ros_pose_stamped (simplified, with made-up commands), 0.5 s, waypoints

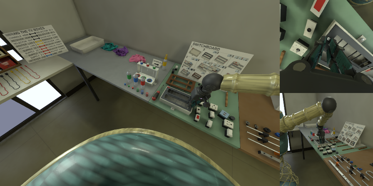R 570 -205 59, 12 1 -99, -10 99 0, 14. Base. Camera 123 23 602, 60 20 -77, 31 -95 0
pose: {position: {x: 0.5698, y: -0.2049, z: 0.0588}, orientation: {x: -0.052, y: 0.997, z: 0.003, w: 0.063}}
gripper: {position: 0.0144}
base: {forward: 0.0000, left: 0.0000, turn_left: 0.000}

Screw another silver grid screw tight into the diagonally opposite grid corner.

pose: {position: {x: 0.5605, y: -0.1901, z: 0.0588}, orientation: {x: -0.502, y: 0.862, z: 0.034, w: 0.057}}
